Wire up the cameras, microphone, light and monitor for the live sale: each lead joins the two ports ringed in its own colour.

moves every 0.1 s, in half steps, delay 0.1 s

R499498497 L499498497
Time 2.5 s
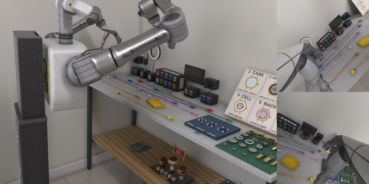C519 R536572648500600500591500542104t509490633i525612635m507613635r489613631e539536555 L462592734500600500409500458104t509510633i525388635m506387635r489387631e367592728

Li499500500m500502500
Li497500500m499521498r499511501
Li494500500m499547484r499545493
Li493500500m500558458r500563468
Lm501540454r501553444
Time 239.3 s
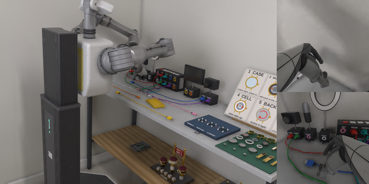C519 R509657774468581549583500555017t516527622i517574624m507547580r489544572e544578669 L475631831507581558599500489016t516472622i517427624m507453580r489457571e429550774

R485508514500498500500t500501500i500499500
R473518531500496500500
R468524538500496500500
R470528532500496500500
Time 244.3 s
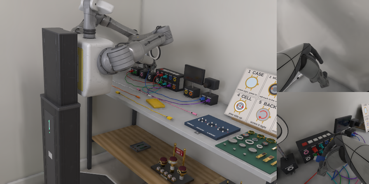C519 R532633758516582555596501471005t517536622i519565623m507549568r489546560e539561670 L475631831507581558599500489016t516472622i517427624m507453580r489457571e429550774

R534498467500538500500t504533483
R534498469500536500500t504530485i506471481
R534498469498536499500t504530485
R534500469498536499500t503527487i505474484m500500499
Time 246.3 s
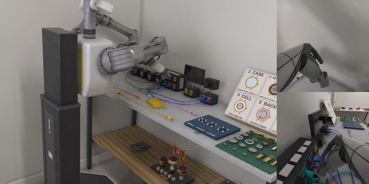C519 R560646750545583533559500419006t517535622i520565624m507549566r489547559e535577675 L475631831506581558599500489016t516472622i517427624m507453580r489457571e429549774

R497498497m500499501r500500501
hold
R499498497
hold
hold
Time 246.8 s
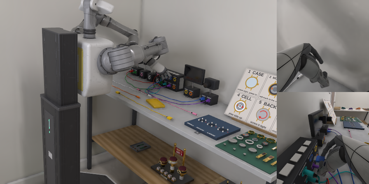C519 R560646750545583533559500419005t517535622i521565624m507549567r489547560e535577675 L475631831506581558599500489016t516472622i517427624m507453580r489457571e429549774

R501496503499504502500
R503494510499508502500
R505496510499506502500
R507498504t505520492i502480489m500500501
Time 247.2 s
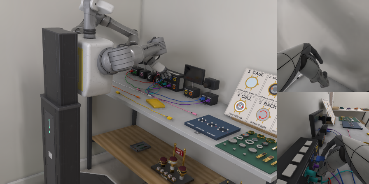C519 R561645752545584531556500417005t517535622i521565624m507549567r489547560e532578677 L475631831507581558599500489016t516472622i517427624m507453580r489457571e429549774

R510498497t505520492i502481489
R509500492t505517494i502484492
R508504490t505517494
R507504492t505521492i504481490
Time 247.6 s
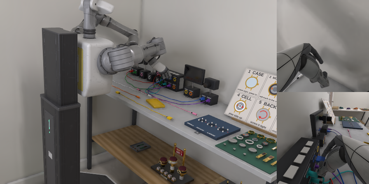C519 R562646751545584531556500417006t517535622i519565623m507549568r489547560e533578677 L475631831507581558599500489016t516472622i517427624m507453580r489457571e429549774

R506502496t505521492
R506500502t505521492
R507498504t506525489i505478487
R509498505t506528487i506475484
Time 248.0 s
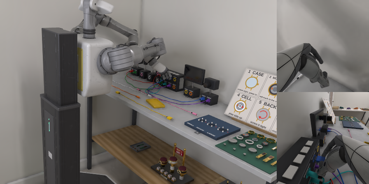C519 R563646752545584531557500418006t517535622i519565623m507549568r489547560e532579677 L475631831507581558599500489016t516472622i517427624m507453580r489457571e429550774

Rt506531485i506472482
R508500503t507534482i508469478
Rt507536481i508468477
Rt507536481
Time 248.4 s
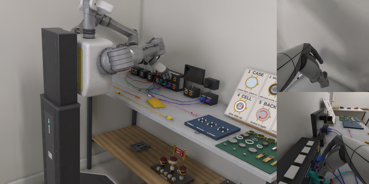C519 R563646752545584532557501418005t517535622i518565623m507549568r489547560e532579677 L475631831507581558599500489016t516472622i517427624m507453580r489457571e429550774

Rt507535481
hold
R511502504
R516502508
R521504512t504535481i508467476
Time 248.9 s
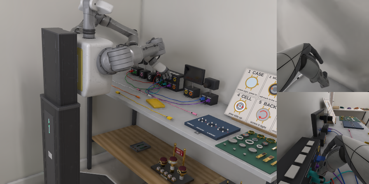C519 R563646752544584532557501418005t517536622i518566623m507549568r489547560e531579677 L475631830507581558599500489016t516472622i517427624m507453580r489457571e429550774

R523506512t504534482
R520508511t504534482
Rt504533482
R515506505t504533482
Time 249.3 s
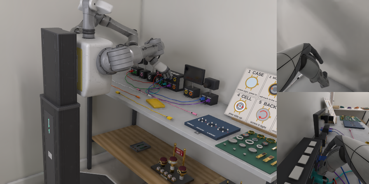C519 R564646754544584532557502418004t518537621i518567623m507549568r489547560e530580678 L475631830507581558599500489016t516472622i517427624m507453580r489457571e429550774

Rt504533482
Rt504533482
Rt504533482
Rt504533482
R510506501t502521491i505477488
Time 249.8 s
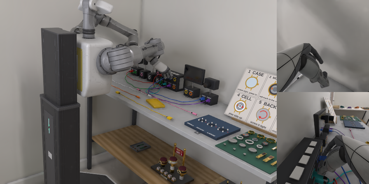C519 R565646754544584532557502418004t518537621i518567623m507549568r489547560e530580678 L475631831507581558599500489016t516472622i517427624m507453580r489457571e429550774

R506502500500500500500t500504499i501495499
R503500499t500499500i500501500
R501500498
Rt500499500i500501500
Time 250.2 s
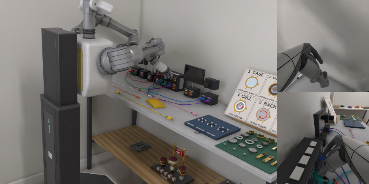C519 R565646754544584533557502418006t517536621i518569624m507549568r489547560e531579678 L476631831506581558599500489016t516472622i517427624m507453580r489457571e429550774

Rt500499500
R498500495t500496500i500502500
R487500487498498499500
R479502482498494499500t500496500
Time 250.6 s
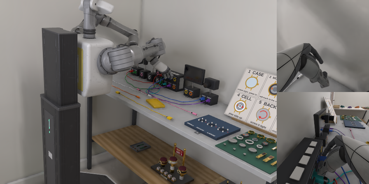C519 R565646754544584533557502418008t517535621i518570624m507549568r489547560e532579677 L475631831507581558599500489016t516472622i517427624m507453580r489457571e429550774

R477502480498494499500
R479502480498494499500t500497500i500499500
R481500481498494499500t500499500
R485500482498496499500m500499503r500499503
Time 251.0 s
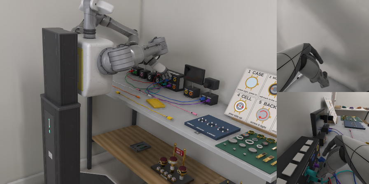C519 R560646750543584534561501421012t517532621i518571624m507549568r489547560e536576675 L475631831506581558599500489016t516472622i517427624m507453580r489457571e429549774

R491500489498498499500t500499501i500501500m500498507r500497506
Ri500501500m500498508r500497507
Rm500499507r500498507
Rm500500505r500499505
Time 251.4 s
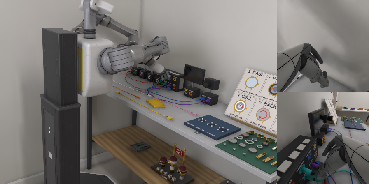C519 R559647749543584534562500421012t516531622i518571624m507546575r489544566e536576674 L475631831506581558599500489016t516472622i517427624m507453580r489457571e429549774

R498494495t499497500i499503500m500501504r500500504
R492480491t499493500i499506500r500500502
R482472483
R470476471
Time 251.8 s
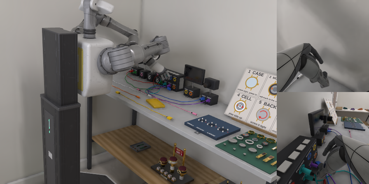C519 R558644748543584534562500421019t516526622i517575624m507547580r489544571e537574673 L475631831506581558599500489016t516472622i517427624m507453580r489457571e429549774

R461486466
R462492468
R472494476
R486496487
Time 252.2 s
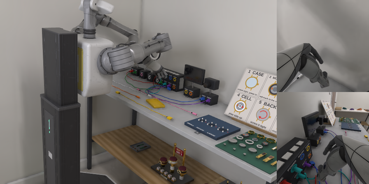C519 R550642742543584534562500422022t515524622i517577624m507547580r489544571e540570672 L475631831506581558599500489016t516472622i517427624m507453580r489457571e429550774

hold
hold
R512482479500492500500 L515496475500508500500t500498500i500502500
R527462458500484500500 L534496450500518500500t501495500i501506500
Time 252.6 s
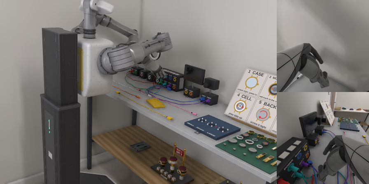C519 R549641741542584534562500422022t515524622i517577624m507547580r489544571e541569670 L476631831507581558599500489016t516472622i517427624m507453580r489457571e429549774

R545450437503476499500e562430435 L552494427502528501500t501495500
R553452425503470499500e566420417 L560496417500534500500t501496499i501505498
R558468416501466498500e573438402 L563498414500536500500t501486496i502514494m500500497r500500498
R561486413500464500500 L563502414500536500500t500499500i499500500m499500500r500500501
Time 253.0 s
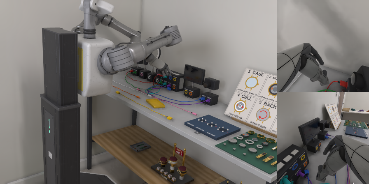C519 R559632729536583543576500435022t515524622i517577624m507547580r489544571e556554653 L487631816519581556595500468007t517467622i519433623m507453580r489457571e432546772

R563498414500464500500 L565504414500536500500i499497502m500500501r500500501
R564502412500464500500e570490374 L563506414498536499500m500500502r500500501
R561502413501464498500 L561506413498536499500
R559502412503464499500 L564504412500536500500i500499500
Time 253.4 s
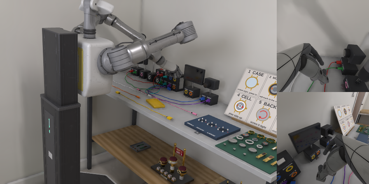C519 R571632711523583551591500458022t515524622i517577624m507547580r489544571e570550626 L501632797533581549583500444006t517466622i518433624m507453580r489457572e440544769

R559498412502466501500 L563504414500536500500e554494478
R558496416502466501500 L563506414500534500500
R547492431503472499500 L563506414498536499500
R534492450501480498500 L564506416498536499500
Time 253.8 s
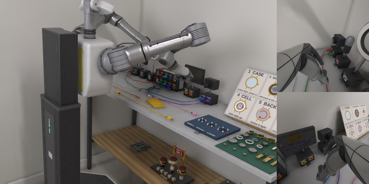C519 R583632694510582557598500483022t515524622i517577624m507547580r489544571e576548597 L515634779544581539566501425007t517466622i518433624m507453580r489457572e451542765

R517492476500490500500 L561508419500536500500
L561514421500534500500
L557524424498534499500e555512474
L552534429498532499500
